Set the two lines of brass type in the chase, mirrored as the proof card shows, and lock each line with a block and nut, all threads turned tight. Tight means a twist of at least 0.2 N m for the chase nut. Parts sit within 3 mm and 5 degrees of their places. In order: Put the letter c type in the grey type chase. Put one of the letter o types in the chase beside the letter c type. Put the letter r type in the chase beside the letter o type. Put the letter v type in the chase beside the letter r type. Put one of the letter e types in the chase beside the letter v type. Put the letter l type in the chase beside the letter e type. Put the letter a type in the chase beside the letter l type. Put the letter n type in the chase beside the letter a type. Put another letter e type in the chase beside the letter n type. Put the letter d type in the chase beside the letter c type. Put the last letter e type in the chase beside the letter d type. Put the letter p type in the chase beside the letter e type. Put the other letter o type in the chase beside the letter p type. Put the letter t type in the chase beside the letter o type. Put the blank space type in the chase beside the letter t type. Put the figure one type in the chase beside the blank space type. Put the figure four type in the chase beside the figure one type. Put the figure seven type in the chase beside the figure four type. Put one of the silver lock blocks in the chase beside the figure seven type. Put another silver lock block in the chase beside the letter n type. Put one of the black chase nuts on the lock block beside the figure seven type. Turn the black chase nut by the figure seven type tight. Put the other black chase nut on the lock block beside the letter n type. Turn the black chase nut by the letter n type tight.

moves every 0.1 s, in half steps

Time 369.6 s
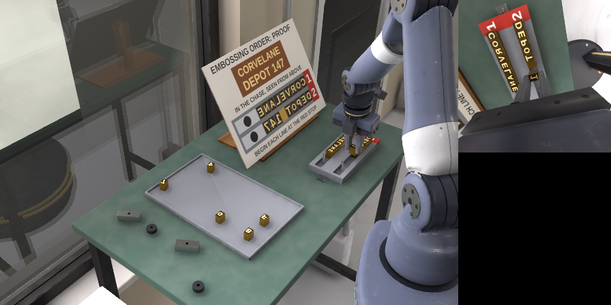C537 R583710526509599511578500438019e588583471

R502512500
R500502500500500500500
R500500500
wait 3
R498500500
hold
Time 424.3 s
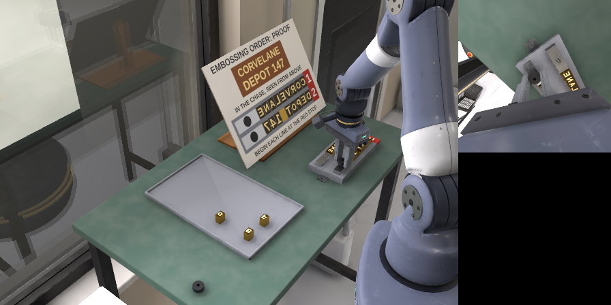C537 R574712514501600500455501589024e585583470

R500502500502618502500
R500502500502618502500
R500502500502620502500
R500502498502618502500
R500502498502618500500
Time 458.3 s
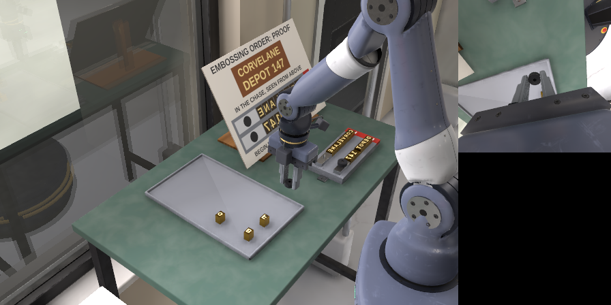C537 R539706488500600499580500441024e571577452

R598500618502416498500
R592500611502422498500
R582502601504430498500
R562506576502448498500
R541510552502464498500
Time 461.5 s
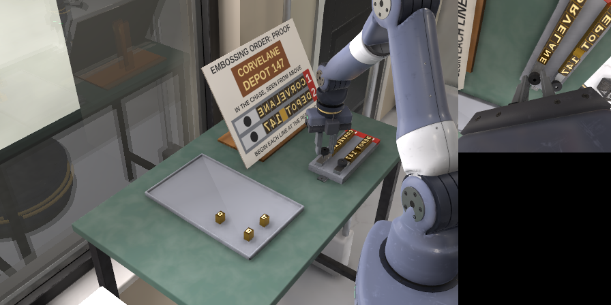C537 R563710523500600500599500512024e580585473

R500510500
R500510500
R500508498
hold
R502500500
hold
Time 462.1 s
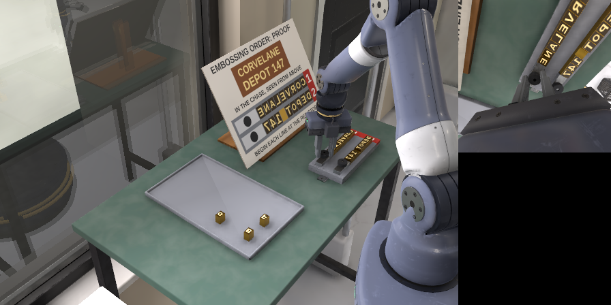C537 R563712523500600500599500512024e580587474

hold
R502500500500548500500
R502500498500598500500
R502500498500616500500
R502500498500616500500
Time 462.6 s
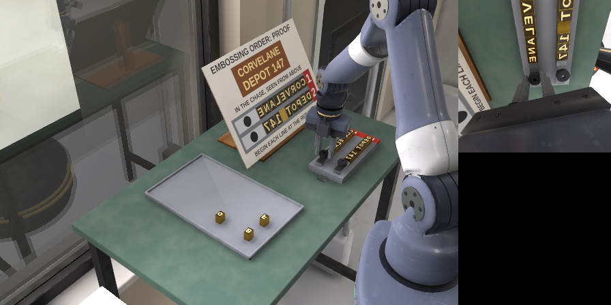C537 R563712523500600500589500455024e580587474

R500500498500616500500
R500500498500616502500
R500500498500616502500
R500500498500618502500
R500500498500618502500
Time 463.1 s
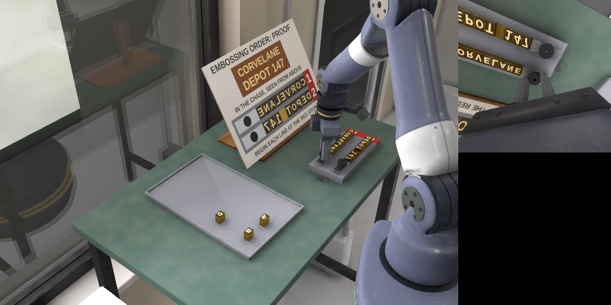C537 R564712523500600500488500401024e580586474

R498500498500618502500
R498500498500618502500
R498500498500618502500
R498500498500616502500
R498500500500618502500
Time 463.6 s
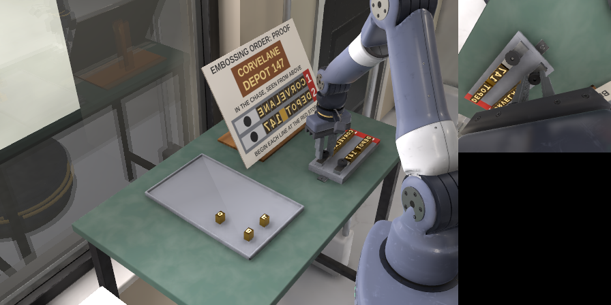C537 R563712523500600500405500468024e580586474

R498500500500616502500
R498500500500616502500
R498500500500618502500
R498500502500618502500
R498500502502618502500
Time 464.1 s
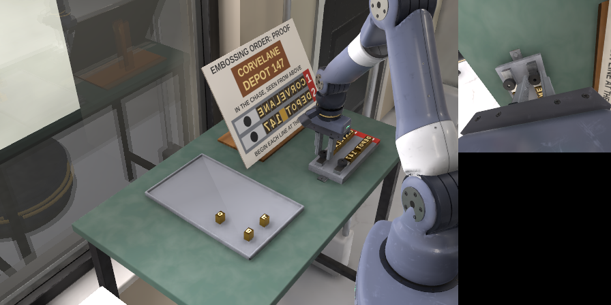C537 R563713523500600500429500571024e580587474

R498500502502618502500
R500500502502616502500
R500500502502618502500
R500500502502618502500
R500500502502616502500
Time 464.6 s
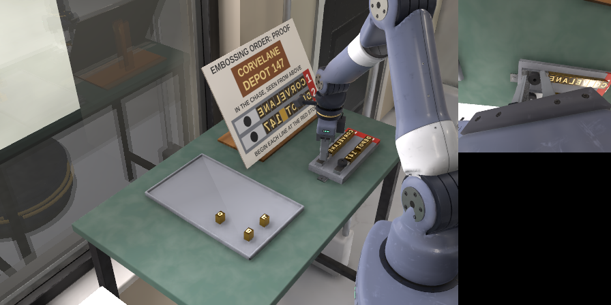C537 R563713523500600500532500595024e580587474

R502500502502616500500
R502500502502610500510
R502500500502570500507
hold
hold
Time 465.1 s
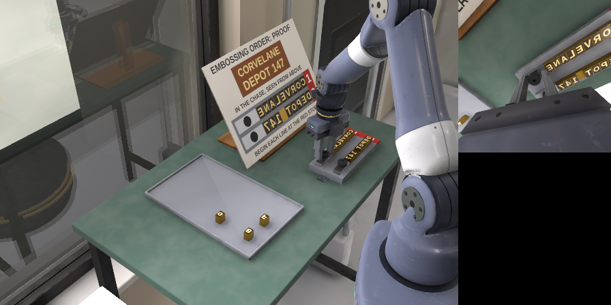C537 R563713523501600500582499557031e580587474

R500500500500492500500
R500500498500450500500
R500498496500406500500
R500498498500386500500
R500500500500384500500
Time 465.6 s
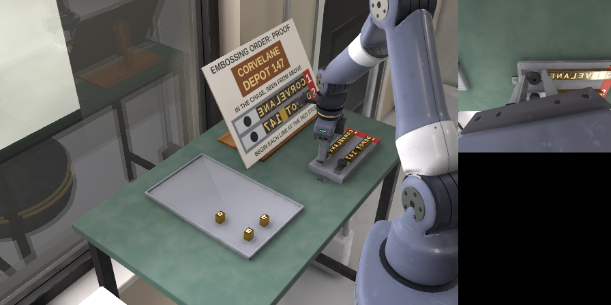C537 R563713523500600500537500593031e580587474

R500500500500382498500
R500498498500384498500
R500498498500382500500
R500500498500384500500
R500500500500384500500
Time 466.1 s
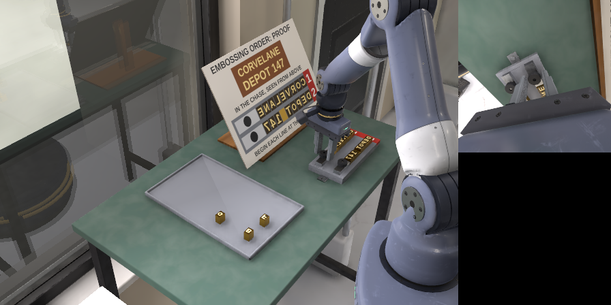C537 R563713523500600500425500566031e580587474

R500500500500382500500
R500498500500384500500
R500498498500384500500
R500500498500384500500
R502500498500384498500
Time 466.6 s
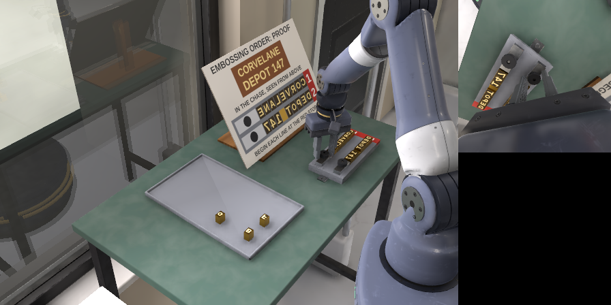C537 R563713523499600500404499472031e580587474

R502500500502382498500
R500498500500382500500
R500498498500384500500
R500500498500382500500
R500500498500382498500
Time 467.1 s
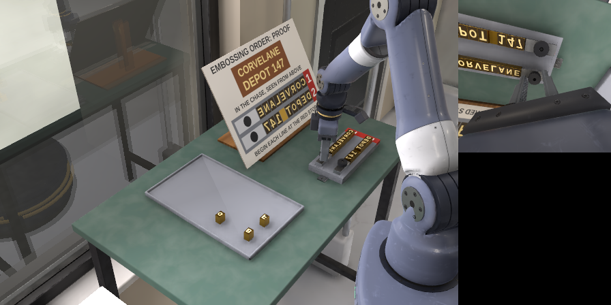C537 R563713523500600499495499400031e580587474

R500500500500384498500
R500498500500384500500
R500498498500382500500
R500498498502382500500
R500500500502382500500
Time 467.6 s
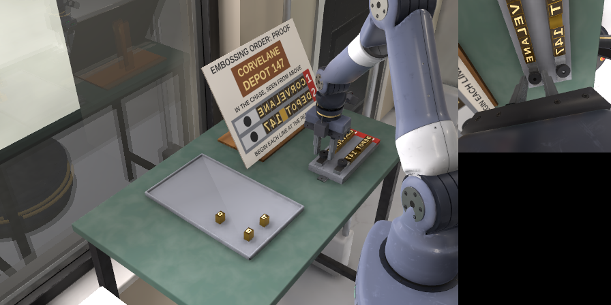C537 R563713523500600500587500451031e580587474

R502500500500382500500
R502500500500392500500
R500500498500432500500
hold
R500498498500496500500
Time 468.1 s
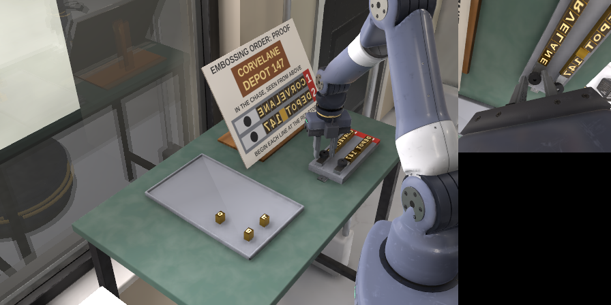C537 R563713523500600500599500513031e580587474

hold
hold
R500500500500502500489
hold
hold
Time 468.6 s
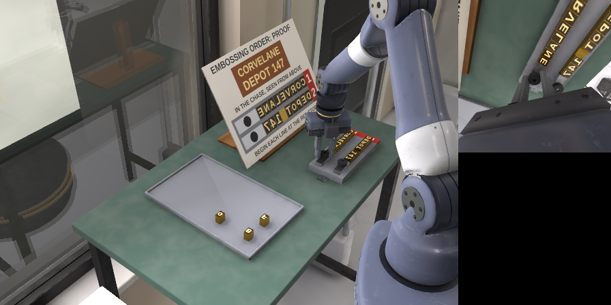C537 R563713523500600500599500513025e580587474

hold
R500498498500508500500
R500498498500548500494
R500500498500594500500
R500500498500614500500
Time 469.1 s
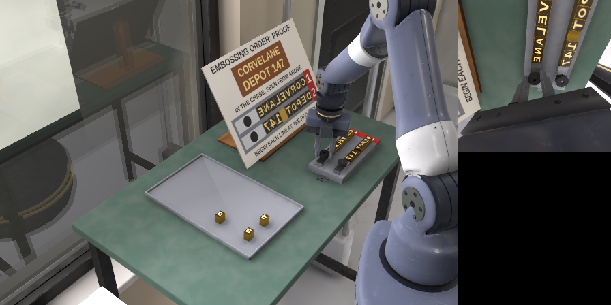C537 R563713523500600500594499465025e580587474

R500498498500616500500
R500498498500618500500
R500500498500618502500
R498500500500616502500
R498500500500618500500
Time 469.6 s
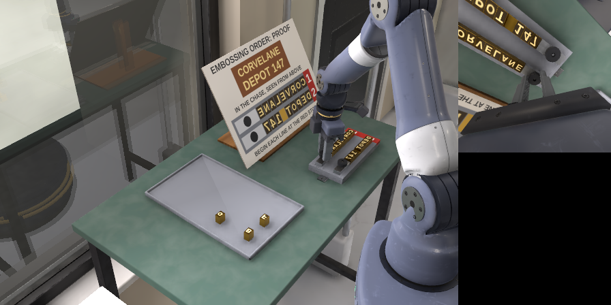C537 R563713523500600499521499402025e580587474

R498500500500618500500
R498500500500616502500
R498500500500618502500
R498498500500618502500
R498498500500618502500
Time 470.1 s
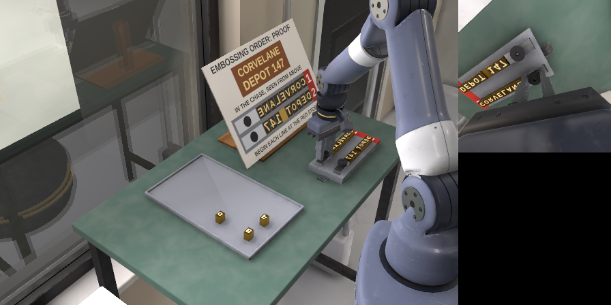C537 R563713523500600500415500447025e580587474

R498500500500616502500
R500500500502618502500
R500500500502618502500
R500498500500618502500
R500498500500616502500
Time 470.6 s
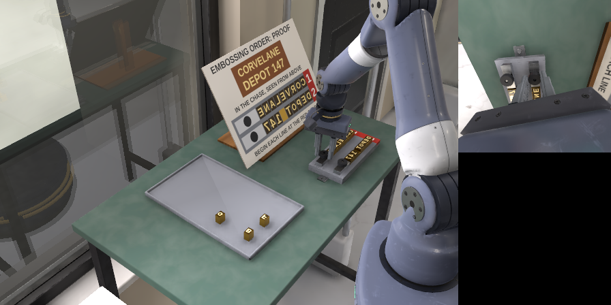C537 R563713523500600500416500553025e580587474

R500498500500616502500
R500498500500616500500
R500500500502616500500
R500500500502618500500
R500500500500618502500
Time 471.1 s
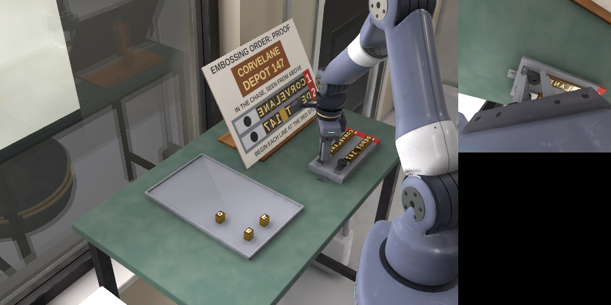C537 R563713523501600500499500600025e580587474

R500500500500618502500
R500498500500618500500
R500498500500610500510
R500498500500566500507
R500500498500524500500
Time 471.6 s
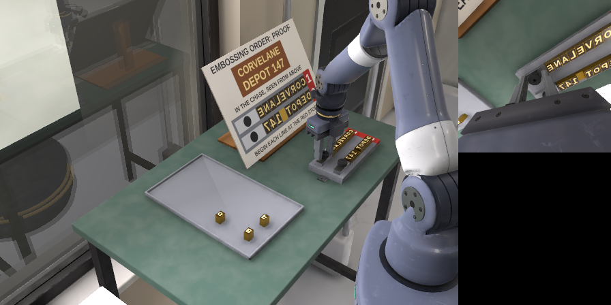C537 R563713523500600500582500557032e580587474

hold
R500500498500492500500
R502498498500450500500
R502498498500406500500
R500500500500386500500
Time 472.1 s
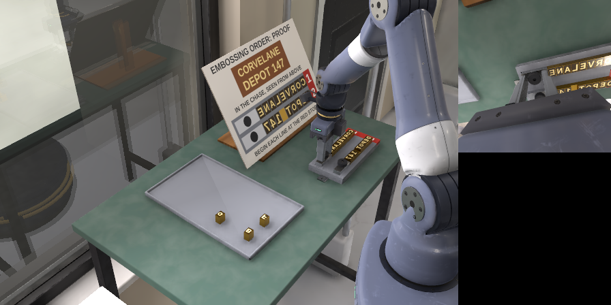C537 R563713523500600500547500588032e580587474

R500500500500382500500
R500500500502382500500
R500498498502384500500
R500498498500384498500
R500498500500384498500
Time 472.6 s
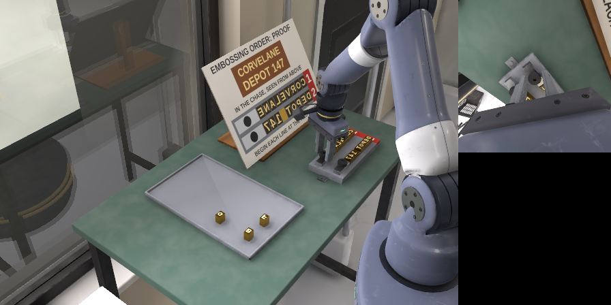C537 R563713523500600501441500581032e580587474

R500500500500382500500
R500500500500382500500
R500500498500382500500
R500498498500382500500
R502498498500382498500
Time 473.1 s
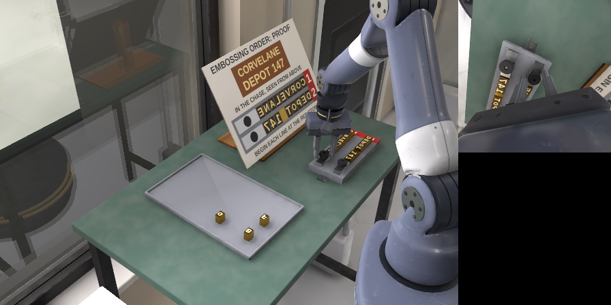C537 R563713523499600500402499482032e580587474

R500500500500384498500
R500500500500384500500
R500500498500384500500
R502498498500382500500
R500498498500382498500
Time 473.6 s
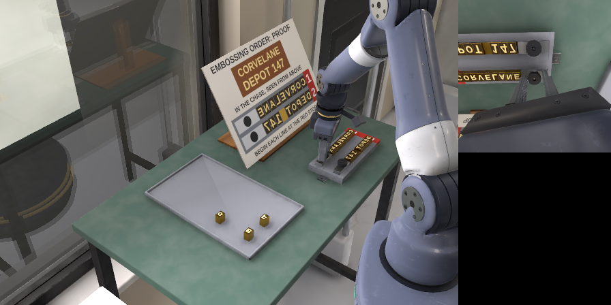C537 R563713523499600499462499407032e580587474

R500500500502384498500
R500500500500382500500
R500500498500382500500
R500498498500382500500
R500498498500382500500
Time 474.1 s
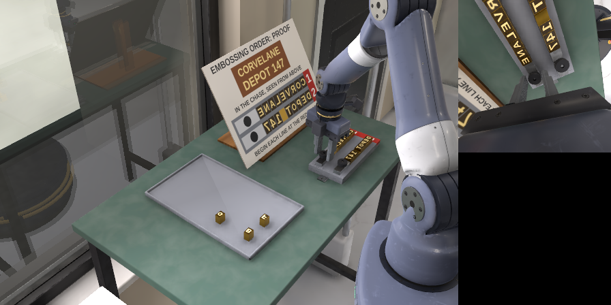C537 R563713523500600499574499433032e580587474

R502500500500382500500
R502500500502384500500
R500498500502392500500
R500498498500432498500
R500500498500476500500
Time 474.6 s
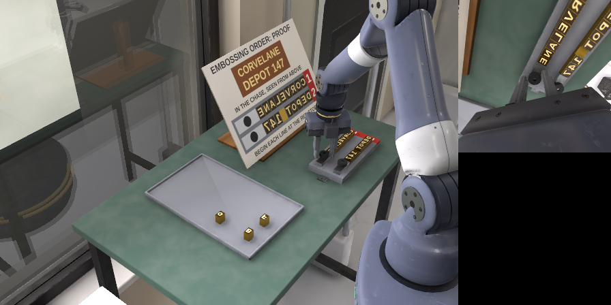C537 R563713523501600500599499513032e580587474

R500500500500496500500
hold
hold
R500500498500500500489
hold
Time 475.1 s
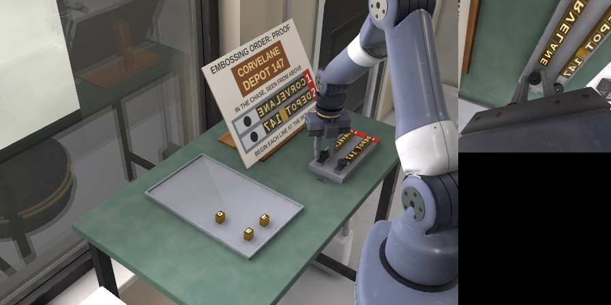C537 R563713523501600500599499513027e580587474

hold
hold
R500498498500508500500
R500498498500550500493
R500498498500594502504
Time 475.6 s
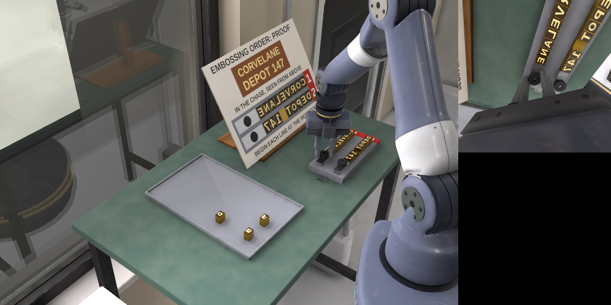C537 R563713523501600500599499487025e580587474

R500498498500612502500
R500498498500616500500
R500498498500618500500
R498498498500618502500
R498498500500618502500
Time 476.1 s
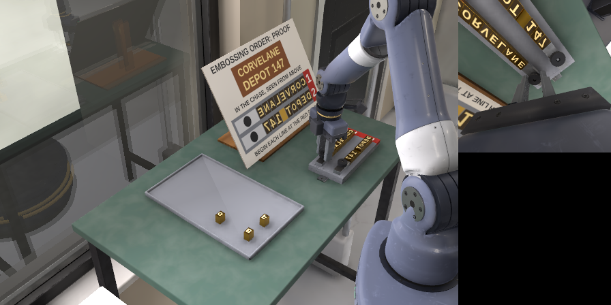C537 R563713523500600499532499405025e580587474

R498500500500616502500
R498500500500616502500
R498500500500618502500
R498498500500618502500
R498498500500618502500
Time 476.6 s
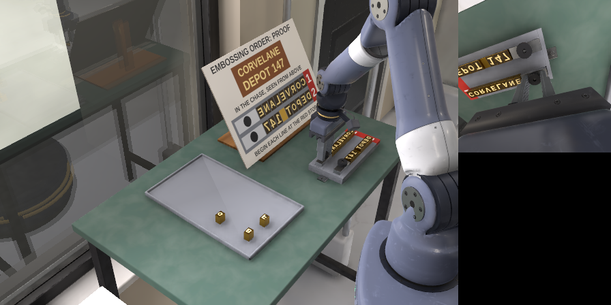C537 R563713523500600500429500430025e580587474

R498498500500618502500
R498498500500616502500
R500500500500616502500
R500500500500618502500
R500498500500618502500
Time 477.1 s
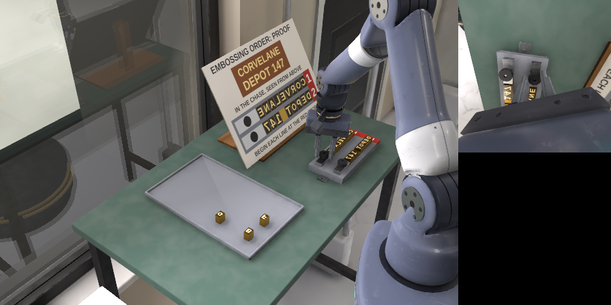C537 R563713523500600500403500522025e580587474

R500498500500616502500
R500498500502618500500
R500498500502618500500
R500500500500618502500
R500500500500616502500
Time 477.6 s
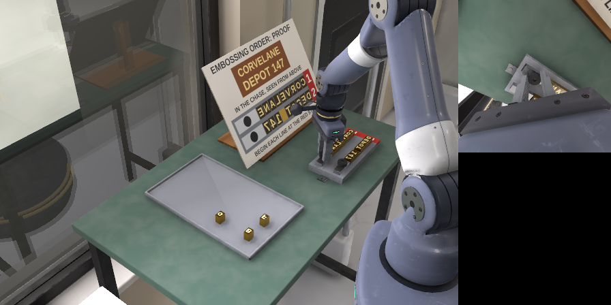C537 R563713523500600500488500599025e580587474

R500500500502616500500
R500500500500618500500
R500500500500618500500
R500498500502610500510
R500498500502570500506
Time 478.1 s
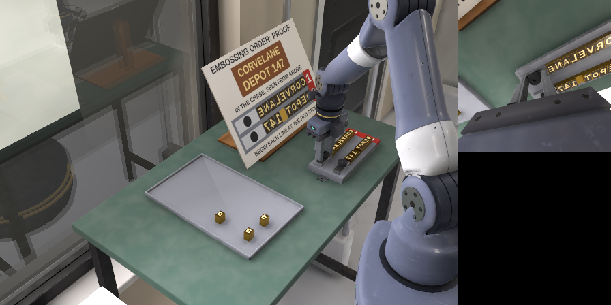C537 R563713523501600500580499560033e580587474

hold
hold
R500500498500492500500
R500500498500450500500
R502500498500406500500
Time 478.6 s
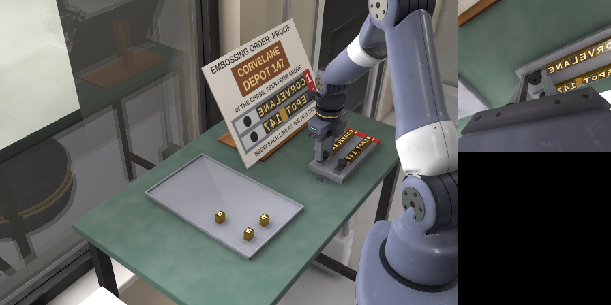C537 R563713523501600500565499576031e580587474

R502500500500386500500
R500498500500382500500
R500498500500382500500
R500500498500382498500
R500500498500384498500
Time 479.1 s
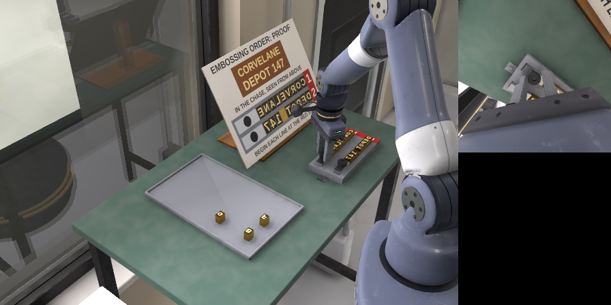C537 R563713523500600501460500592031e580587474

R500498498500384500500
R500498500500384500500
R500500500500382500500
R500500500500384500500
R500500498500384500500
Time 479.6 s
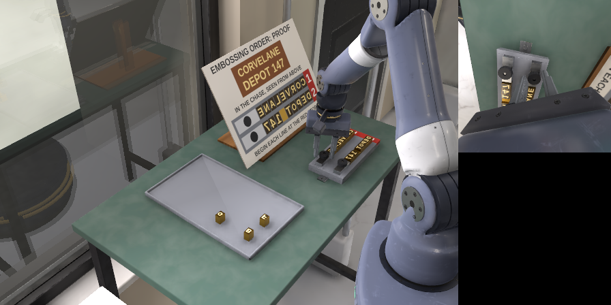C537 R563713523499600500400499505031e580587474

R500498498500382498500
R500498498500382498500
R500500500500382500500
R500500500500382500500
R502500498500384500500
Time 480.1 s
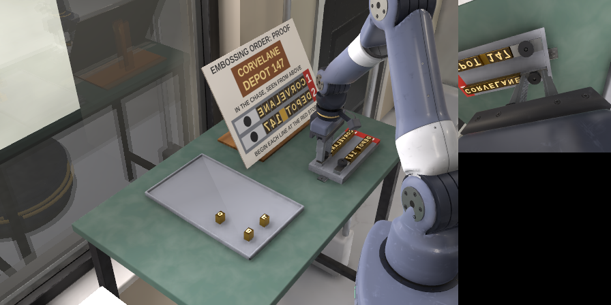C537 R563713523500600500452499412031e580587475

R502498498500382500500
R500498498500384500500
R500500500502382498500
R500500500502382498500
R500500498500382500500
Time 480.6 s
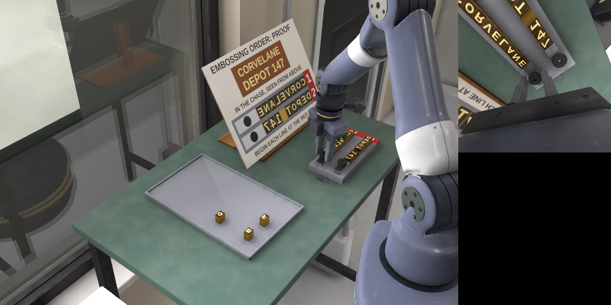C537 R563713523500600500548500412031e580587475

R500498498500382500500
R502498500500384500500
R500498500500384500500
R500500498500392500500
R500500498502432500500
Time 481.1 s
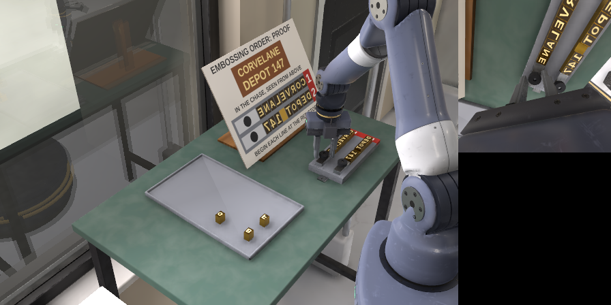C537 R563713523500600500600500509031e580587475

hold
R500498500500496500500
hold
hold
R500500498500502500490
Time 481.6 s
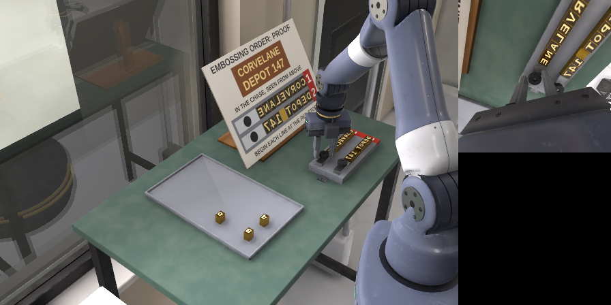C537 R563713523500600500599500513031e580587474

hold
hold
hold
R500500498500508500500
R500500498500550500494
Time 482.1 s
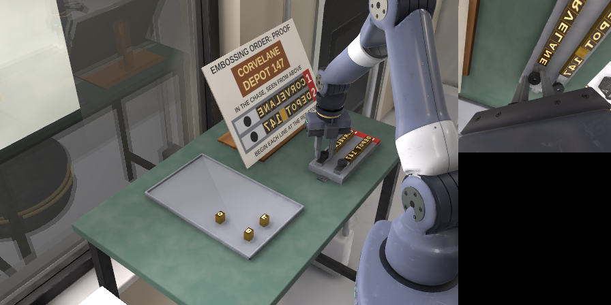C537 R563713523500600500599500510025e580587474

R500500498500594500500
R500500498500612500500
R500500498500616502500
R500500498500616502500
R500500498500618502500
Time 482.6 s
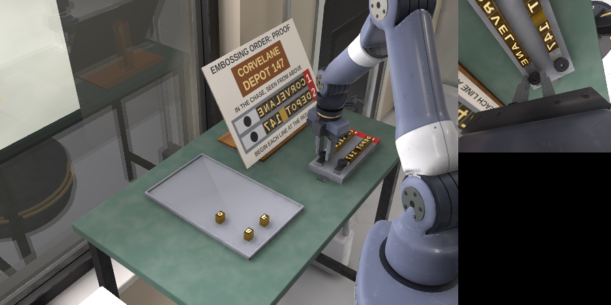C537 R563713523500600500552500415025e580587474

R498500500500618500500
R498500500500616500500
R498500500500618502500
R498500500500618502500
R498500500500618502500
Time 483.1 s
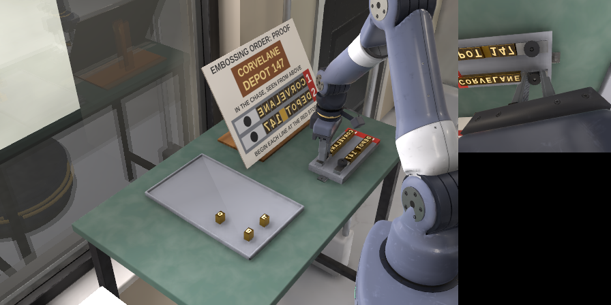C537 R563713523500600500447500415025e580587474

R498500500500618502500
R498500500500618502500
R498500500500616502500
R500500500500616502500
R500500500500618502500
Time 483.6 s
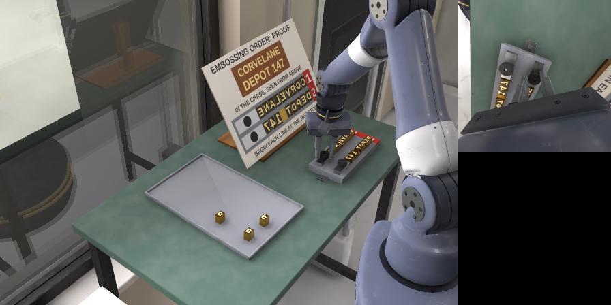C537 R563713523500600500401500511025e580587474

R500500500500618502500
R500500500500616502500
R500500500502616500500
R500500500502618500500
R500500500500618502500
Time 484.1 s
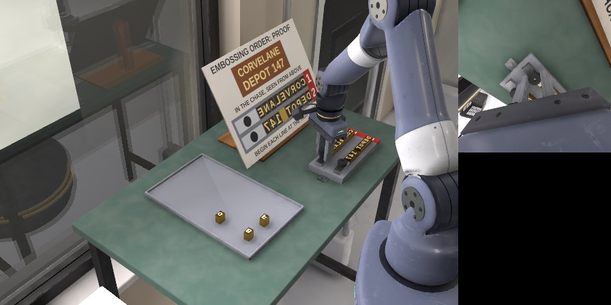C537 R563713523501600500466500594025e580587474

R500500500500618502500
R500500500502618500500
R500500500502616500500
R500500500500618500500
R500500500500610502510
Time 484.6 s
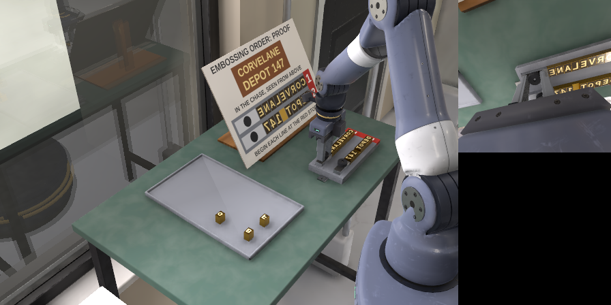C537 R563713523501600500561500579025e579587475

R500500500500568500507
R500500500500524500500
hold
R502498498500492500500
R500498498500452500500
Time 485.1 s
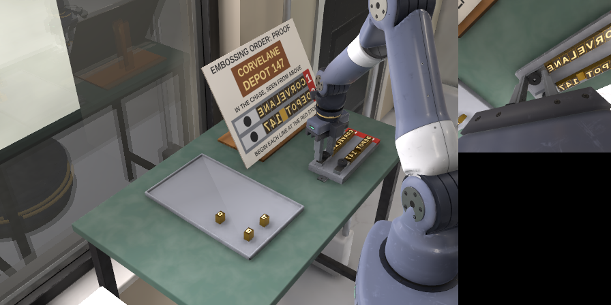C537 R563713523501600500578500562032e580587475

R500498498500412500500
R500500498500392500500
R500500500502388500500
R500500500502390500500
R500498498500390500500
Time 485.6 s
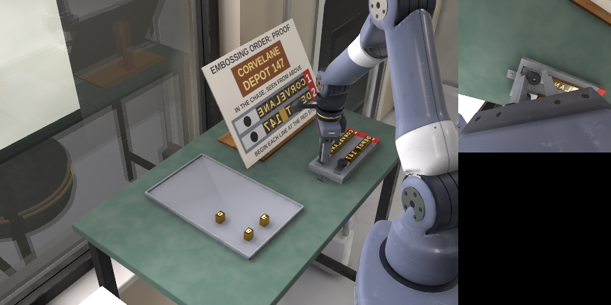C537 R563713523500600501488499599032e580587474

R500498498500390498500
R500498500500390498500
R500500500500390500500
R500500500500390500500
R502500498500388500500
